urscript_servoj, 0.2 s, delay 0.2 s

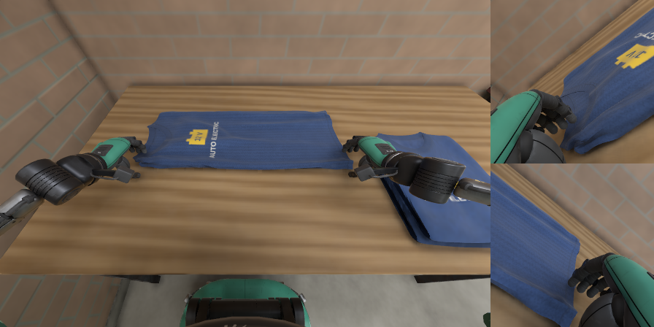R joints 44 92 -60 132 12 -41 83, 482 -308 37, 30 1 -95, 95 -1 30, 61, tips 15 9 124, 21 84 125, 4 85 125, -13 85 122, -28 87 109. L joints -16 61 10 133 22 -49 46, 478 309 38, 31 -1 -95, -95 -1 -31, 60, tips 15 -9 124, 21 -84 125, 4 -85 125, -12 -85 121, -28 -87 109. Torso joints 191. Base. Head 0 42. Camera 164 0 448, 60 0 -80, 0 -100 0
servoj([0.7611, 1.6008, -1.0507, 2.3011, 0.2062, -0.7091, 1.4424]) # right
rq_move(94) # right
set_thumb([0.015, 0.009, 0.124]) # right
set_index([0.021, 0.084, 0.125]) # right
set_middle([0.004, 0.085, 0.125]) # right
set_ring([-0.013, 0.085, 0.122]) # right
set_little([-0.028, 0.087, 0.109]) # right
servoj([-0.2802, 1.0562, 0.1677, 2.3160, 0.3842, -0.8560, 0.7966]) # left
rq_move(95) # left
set_thumb([0.015, -0.009, 0.124]) # left
set_index([0.021, -0.084, 0.125]) # left
set_middle([0.004, -0.085, 0.125]) # left
set_ring([-0.012, -0.085, 0.121]) # left
set_little([-0.028, -0.087, 0.109]) # left
set_torso([0.191])
set_base([0.000, 0.000, 0.0000])
set_head([-0.0012, 0.7335])

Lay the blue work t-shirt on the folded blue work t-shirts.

servoj([0.7835, 1.6186, -1.0171, 2.3077, 0.3377, -0.6987, 1.3292]) # right
rq_move(82) # right
set_thumb([0.015, 0.007, 0.124]) # right
set_index([0.021, 0.087, 0.125]) # right
set_middle([0.004, 0.086, 0.125]) # right
set_ring([-0.013, 0.088, 0.122]) # right
set_little([-0.028, 0.088, 0.109]) # right
servoj([-0.1971, 0.9343, 0.1951, 2.3247, 0.5025, -0.9564, 0.5788]) # left
rq_move(83) # left
set_thumb([0.015, -0.007, 0.124]) # left
set_index([0.021, -0.087, 0.125]) # left
set_middle([0.004, -0.087, 0.125]) # left
set_ring([-0.012, -0.087, 0.121]) # left
set_little([-0.028, -0.089, 0.109]) # left
set_torso([0.190])
set_base([0.000, 0.000, -0.0001])
